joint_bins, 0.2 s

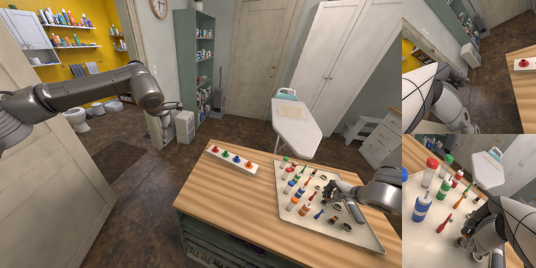R joints 15 104 -55 100 -133 20 -108, 437 -635 54, 3 -1 -100, 91 -41 3, 5, tips 17 39 134, 26 60 135, 7 62 136, -11 44 65. L joints 89 53 -65 100 -113 84 -114, 639 92 337, 0 0 -100, -100 0 0, 104, tips 9 10 133, 25 -112 135, 6 -113 135, -11 -113 131. Torso joints 786. Base. Camera 143 -10 663, 82 -7 -57, -8 -100 0

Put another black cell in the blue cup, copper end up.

129 133 128 131 134 127 125 0 128 128 128 128 128 128 128 128 128 128 128 127 128 128 128 128 128 128 128 255 128 128 128 128 128 128 128 128 128 128 128 128 128 128 128 128
